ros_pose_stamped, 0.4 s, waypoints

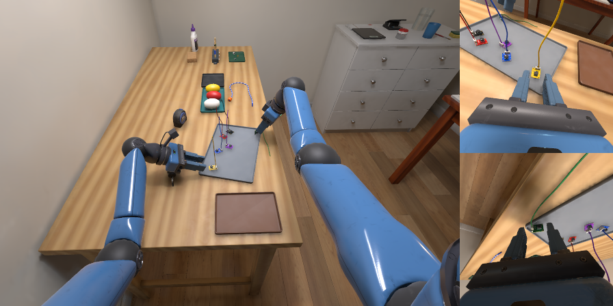R 791 -282 51, 28 28 -92, -68 73 1, 42. L 645 -9 41, 2 -87 -50, -100 -3 0, 30. Camera 111 -15 633, 69 -13 -72, -18 -98 0
right_pose: {position: {x: 0.7913, y: -0.2818, z: 0.0509}, orientation: {x: -0.359, y: 0.911, z: 0.080, w: 0.184}}
right_gripper: {position: 0.0424}
left_pose: {position: {x: 0.6453, y: -0.0086, z: 0.0411}, orientation: {x: 0.622, y: -0.603, z: 0.358, w: 0.350}}
left_gripper: {position: 0.0299}

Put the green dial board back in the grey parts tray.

right_pose: {position: {x: 0.7979, y: -0.2728, z: 0.0276}, orientation: {x: -0.335, y: 0.920, z: 0.071, w: 0.192}}
left_pose: {position: {x: 0.6445, y: -0.0085, z: 0.0411}, orientation: {x: 0.622, y: -0.603, z: 0.358, w: 0.349}}
